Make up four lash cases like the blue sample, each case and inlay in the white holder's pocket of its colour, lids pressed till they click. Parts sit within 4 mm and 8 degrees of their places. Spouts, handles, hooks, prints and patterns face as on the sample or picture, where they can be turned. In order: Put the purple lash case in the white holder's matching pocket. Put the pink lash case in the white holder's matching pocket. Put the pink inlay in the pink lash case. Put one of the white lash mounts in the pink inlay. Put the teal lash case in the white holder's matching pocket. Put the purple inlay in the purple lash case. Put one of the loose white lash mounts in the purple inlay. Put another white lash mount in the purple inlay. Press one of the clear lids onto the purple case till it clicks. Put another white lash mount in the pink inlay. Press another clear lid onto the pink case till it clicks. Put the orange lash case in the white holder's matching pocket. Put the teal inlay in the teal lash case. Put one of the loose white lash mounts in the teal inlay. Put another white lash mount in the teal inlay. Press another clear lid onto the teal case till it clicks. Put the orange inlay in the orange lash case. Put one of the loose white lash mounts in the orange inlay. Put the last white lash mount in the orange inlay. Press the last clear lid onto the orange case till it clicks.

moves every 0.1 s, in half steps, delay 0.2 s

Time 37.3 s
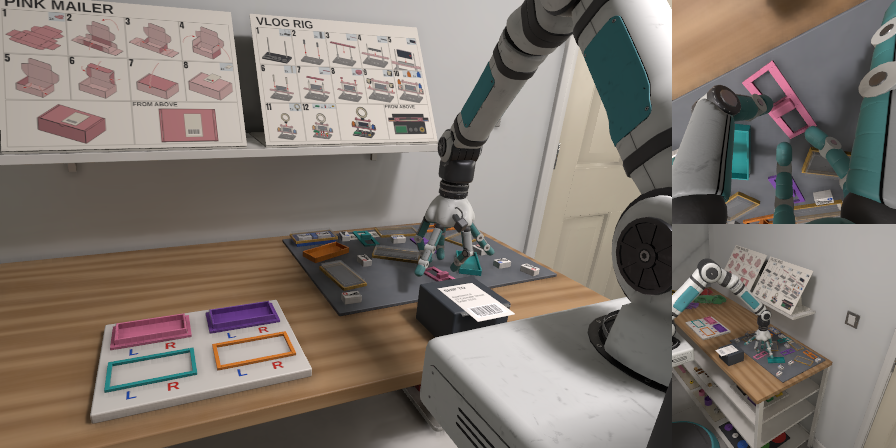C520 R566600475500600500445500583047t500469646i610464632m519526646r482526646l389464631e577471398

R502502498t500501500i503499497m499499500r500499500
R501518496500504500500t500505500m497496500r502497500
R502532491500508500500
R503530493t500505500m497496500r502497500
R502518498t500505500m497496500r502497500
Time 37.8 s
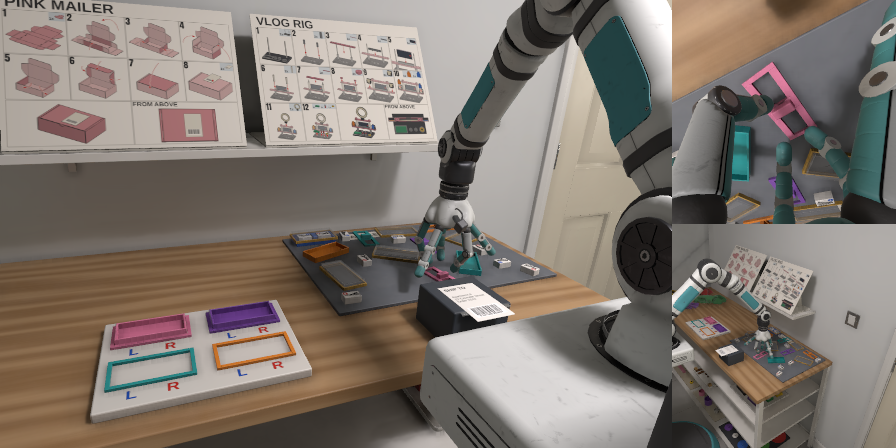C520 R566601474500600500446500584044t500470646i610464632m518525646r482525646l387463629e577471399

R502506498t500505500m497496500r502497500
Rt500505500m497496500r502497500
Rt500505500m497496500r502497500
Rt500505500i502499498m497496500r502497500
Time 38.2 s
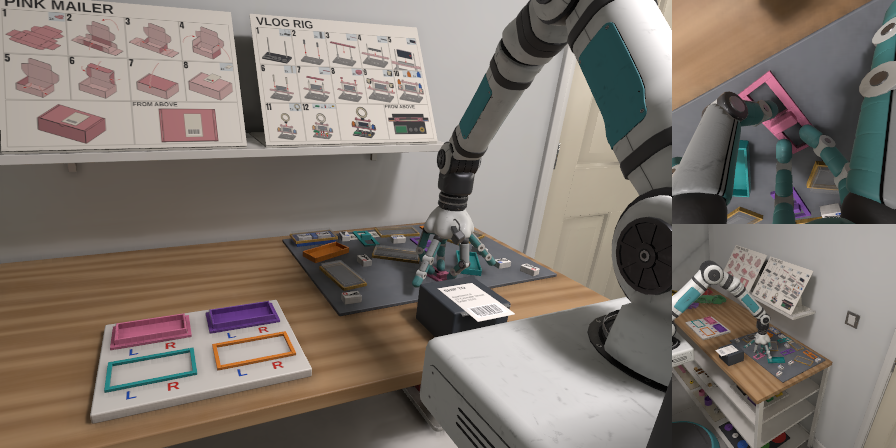C520 R566606474500600500448500585033t500477646i611464631m514520647r485521646l387463629e577473401

Rt500505500m497496500r502497500
Rt500505500m497496500r502496500
Rt500505500m497496500r503496500
Rt500505500m497496500r503496500
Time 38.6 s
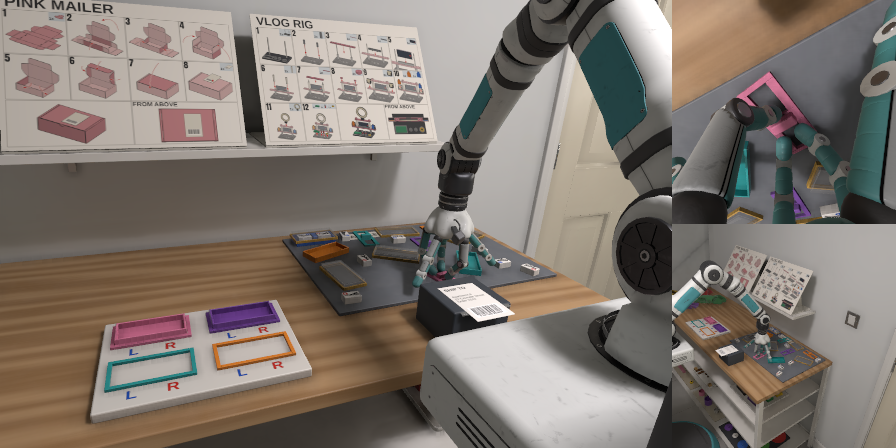C520 R566606474500600500448500585023t500483647i611464631m511515647r487518646l387463629e577473401

Rt500503500m497496500r503496500
Rt500499499m500499499r503496500
Rt500499499m500500499r503496500
Rr503496500
